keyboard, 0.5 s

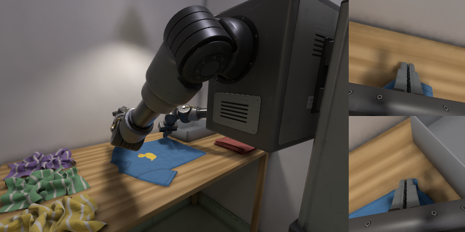R -54 356 1063, -21 79 58, 94 0 34, 3. L -316 344 951, -38 79 49, 79 0 62, 3. Base. Camera 391, 0 21 98, 100 -2 0

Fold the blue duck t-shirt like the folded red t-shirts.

R> a6 r32 s1 i2 q5 j1 x1 L> d5 r54 s14 i2 j1 x2
